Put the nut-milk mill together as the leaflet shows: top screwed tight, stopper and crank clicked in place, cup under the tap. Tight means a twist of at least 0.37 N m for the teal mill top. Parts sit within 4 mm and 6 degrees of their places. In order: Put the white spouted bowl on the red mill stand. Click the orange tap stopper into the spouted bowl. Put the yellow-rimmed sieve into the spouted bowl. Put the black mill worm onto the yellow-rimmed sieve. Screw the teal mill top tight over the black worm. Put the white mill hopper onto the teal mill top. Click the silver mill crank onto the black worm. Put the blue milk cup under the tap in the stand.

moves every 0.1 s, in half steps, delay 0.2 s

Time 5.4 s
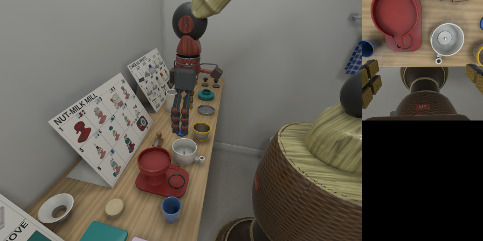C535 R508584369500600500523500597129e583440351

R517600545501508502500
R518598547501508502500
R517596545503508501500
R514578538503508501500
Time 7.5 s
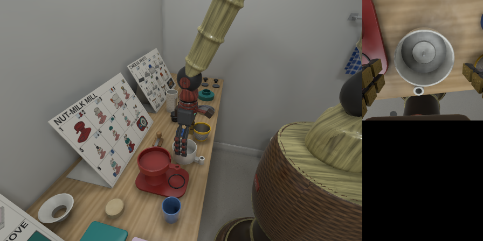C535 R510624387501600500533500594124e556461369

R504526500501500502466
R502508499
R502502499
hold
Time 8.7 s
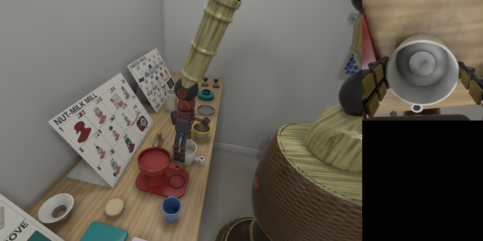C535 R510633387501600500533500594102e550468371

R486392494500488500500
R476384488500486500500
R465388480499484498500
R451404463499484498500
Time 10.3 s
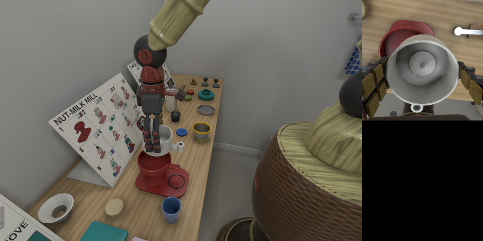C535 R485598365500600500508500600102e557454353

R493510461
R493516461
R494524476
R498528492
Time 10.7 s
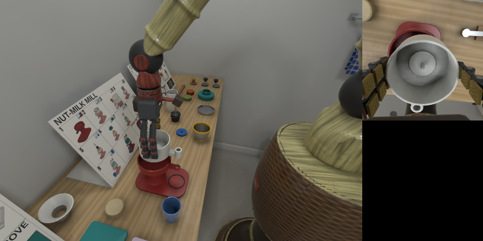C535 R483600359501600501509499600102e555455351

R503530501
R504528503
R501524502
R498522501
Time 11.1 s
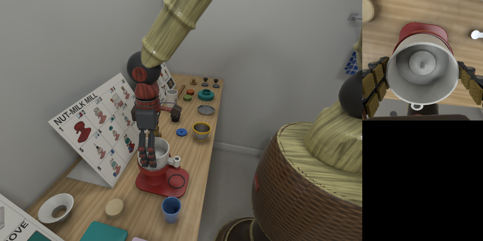C535 R482606357501600500508500600103e551458350

hold
hold
R500504500500500496500
R500496500502500490500
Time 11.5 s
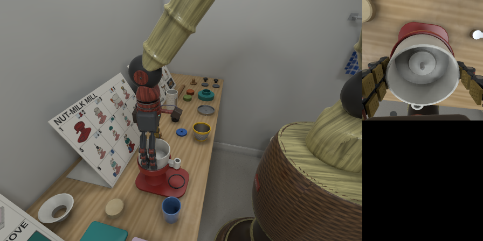C535 R483608357501600500508500600103e550460351

R500500500501500486500
R498506501501500486500
R498512501
R500512500
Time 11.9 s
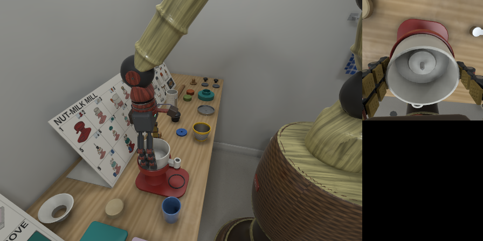C535 R482608357509600500509499600103e547461350

R503504501
hold
hold
R503498501500502500514
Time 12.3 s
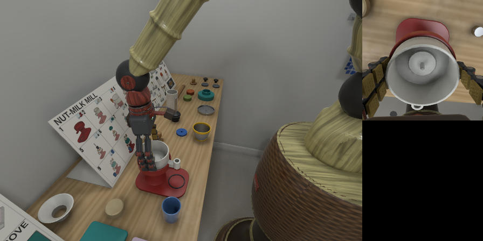C535 R482610357511599500508499600102e545464350

hold
hold
hold
hold
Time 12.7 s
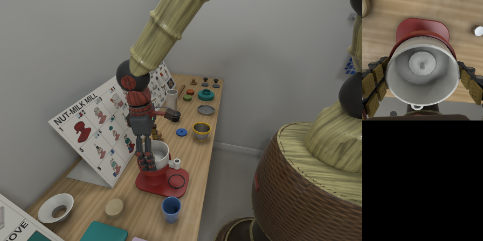C535 R482610357511599500509499600102e545464350

hold
hold
hold
hold
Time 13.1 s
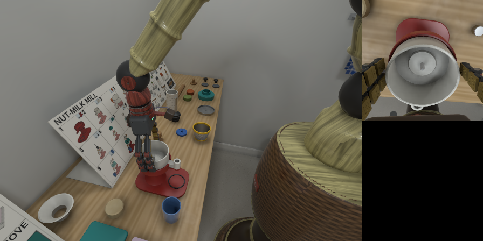C535 R482611357511599500509498600117e545464350

hold
R504496503
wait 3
R503474501
R503450505500498500500
R499428523499490503500
R496426548499484503494
R492438574499478503500
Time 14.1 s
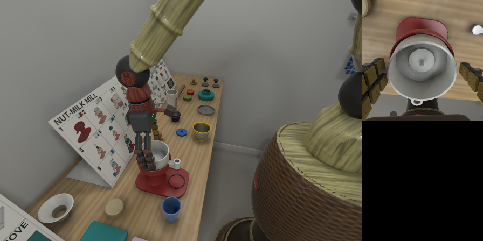C535 R482606357511599501509498600117e547461350

R489460594501474502476
R487476607502472504500
R488484609502472504460
R488490609500472504500
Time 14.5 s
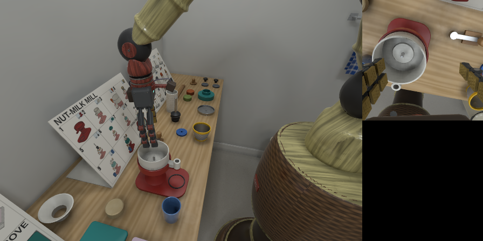C535 R480594370508600502494499600116e553456355

R488494609500470504460
R488498609501470506462
R487502607501472506460
R484506606500472504463
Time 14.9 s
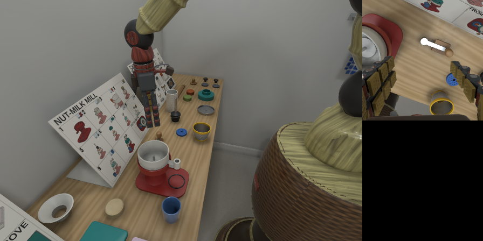C535 R477592393505600503474499596087e552458365

R484510606500472504471
R481512605500472504500
R483514604501472506500
R481520601501472506500
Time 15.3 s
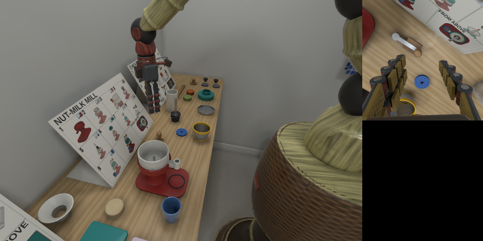C535 R473594415501600502454499589051e550463376

R480524599498472505500
R477530596498472505500
R474534596498472505500
R473544589500470504500
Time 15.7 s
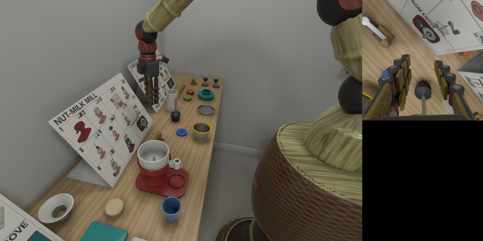C535 R470598433498600502440498580040e546472388

R468550585501470506500
R464562569498472505500
R463568554498474505500
R469564530498478505500
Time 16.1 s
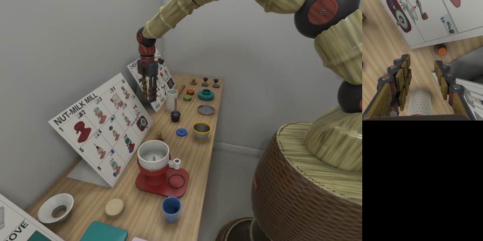C535 R463607455495600499423497563040e541488401

R476548510500484504500
R487522500502492504500
hold
hold
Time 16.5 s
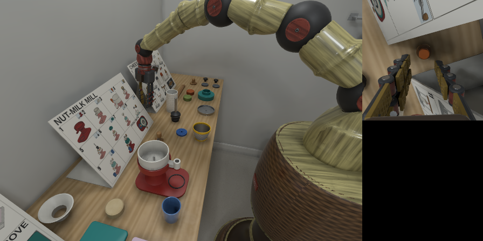C535 R456620464494600495414497551040e536505408

hold
hold
R501498497
hold
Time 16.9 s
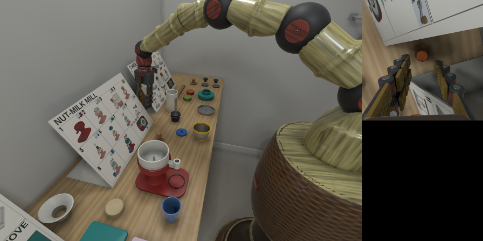C535 R456621464493600496413496550040e536505408

R501496493
hold
hold
hold
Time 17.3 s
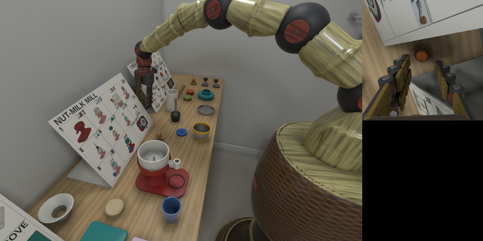C535 R455622463493600496413496550040e536505408

R499508494
R497520490
R495532487501500502500
R494534489501500502487
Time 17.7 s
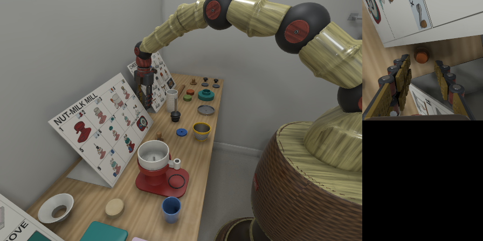C535 R455623463493600496413496550040e535506408

R498530492
R500522496500500500469
R501510497
hold
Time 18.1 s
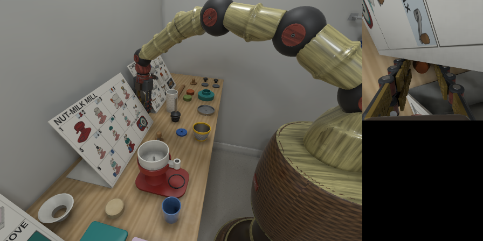C535 R454629461493600496413495550039e534510408

R503496496
R503496496
hold
hold
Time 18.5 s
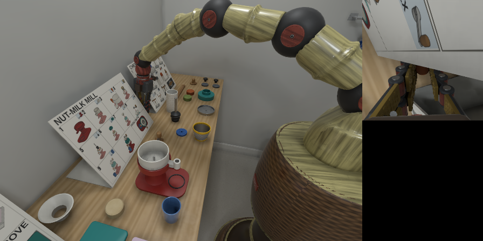C535 R454631461492600496413495550020e533512408

hold
hold
R504494498
hold
hold
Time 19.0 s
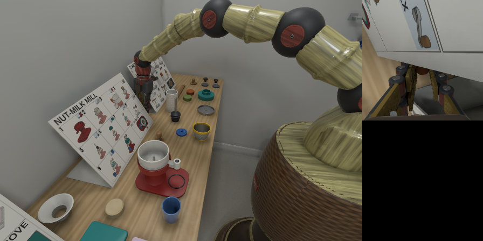C535 R454631461492600496413495550020e533512408

R503496496
hold
R503490496
R503470496
R505444497501502502500
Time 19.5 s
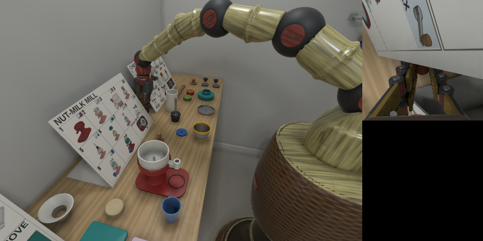C535 R454631461492600496413495550020e533511408

R522418495500512500500
R544404488500524500500
R562408467499530498500
R571422446498532496500
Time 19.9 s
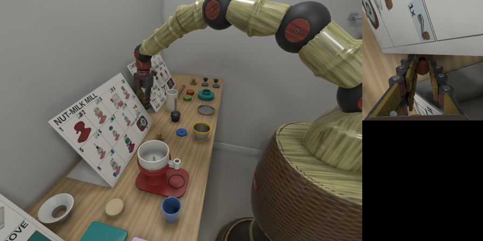C535 R455622461492600497415495552020e536503407

R573440425498532496500
R569450416498532496500
R567460408498532496500
R563466405498532496500
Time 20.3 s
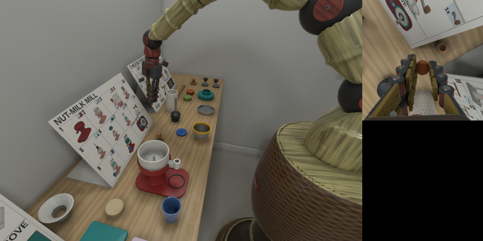C535 R467608454491600498427495568020e546481399

R560472400498532496500
R556474397496532497500
R555478394496532497500
R552480393497532499500
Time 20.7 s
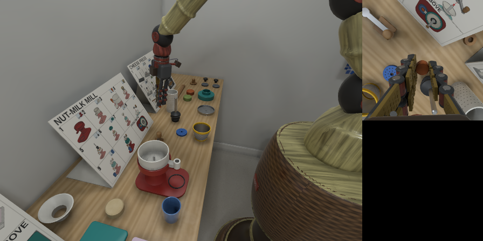C535 R481600433492600500446496584020e555465387

R551484391499532498500
R546486391497532499500
R543490389496532497500
R540492388496532497500
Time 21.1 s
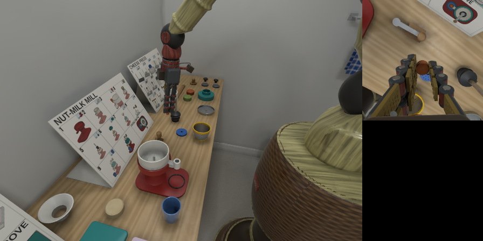C535 R492596412492600501467496594020e564455374

R537494387497532499500
R535496386497532499500
R530496386497532499500
R525500385497532499500
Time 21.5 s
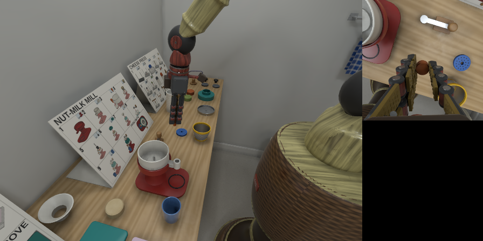C535 R500595389493600502489498599019e571449362

R514504386496532500500
R504508389496530500500
R493508411496524500500
R487508437497518499500
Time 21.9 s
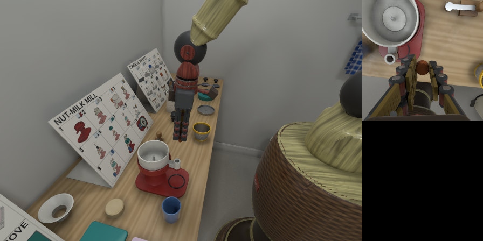C535 R505596366493600503512498599019e575446352

R488504468498510501500
R494500489498504501500
hold
hold
